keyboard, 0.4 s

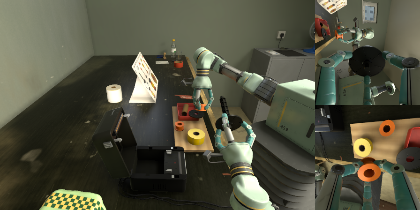R 207 461 820, -2 95 -32, 53 28 80, 28, tips 0 -19 145, 21 12 146, -20 12 146. L 240 375 537, 4 -32 95, -51 -82 -26, 80, tips 0 47 146, 42 -25 146, -42 -25 146. Base. Camera 1456, -1 48 88, 100 1 0

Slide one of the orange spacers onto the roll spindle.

R> d21 r83 s41 k18 j1 x15 thumb 0 2 -2 index -2 -1 -4 middle 3 -1 -3 L> a1 f1 i2 x15
